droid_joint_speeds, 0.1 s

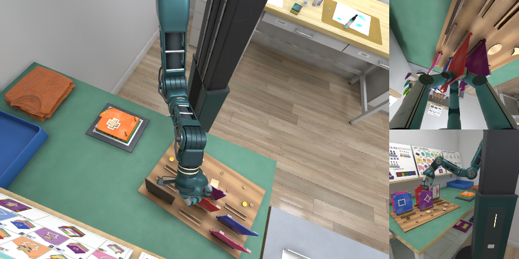R joints -88 16 102 -11 -72 -126, 71 502 178, -33 34 -88, -73 -69 0, 0, tips 0 -9 152, 6 3 151, -5 3 151. Torso joints 836. Base. Camera 215 558 863, -25 -39 -89, -95 26 15

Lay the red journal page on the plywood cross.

[0.49, -0.16, 0.30, 0.58, -0.19, 0.01, 0.80, 0.000, 0.000, 0.000, 0.000, 0.000, 0.000, 0.000, 0.000, 0.000, 0.000, 0.000, 0.000, 0.00]
